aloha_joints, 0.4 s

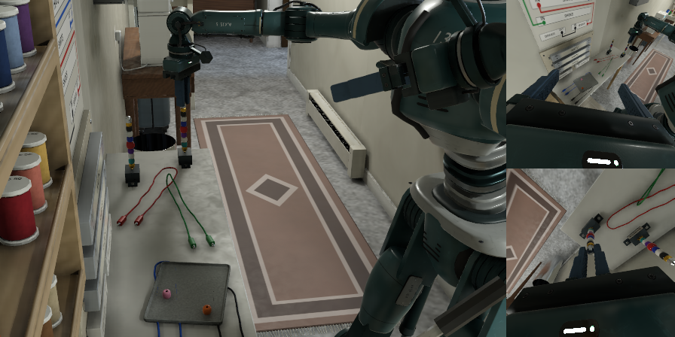R joints 44 75 -39 60 -102 90 -158, 399 -649 175, 0 -1 -100, 67 74 0, 14. L joints 23 64 26 132 -64 79 -11, 338 227 485, 46 -77 -43, -88 -48 -9, 110. Torso joints 467. Base. Camera 701 879 719, -28 -86 -43, -95 30 2
[0.397, 1.118, 0.459, 2.312, -1.121, 1.378, -0.188, 1.00, 0.766, 1.313, -0.677, 1.047, -1.788, 1.565, -2.754, 0.13, 0.467, 0.000, 0.000, 0.000]

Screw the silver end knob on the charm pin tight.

[0.397, 1.117, 0.459, 2.312, -1.121, 1.378, -0.188, 1.00, 0.765, 1.312, -0.674, 1.046, -1.791, 1.567, -2.642, 0.10, 0.467, 0.000, 0.000, 0.000]
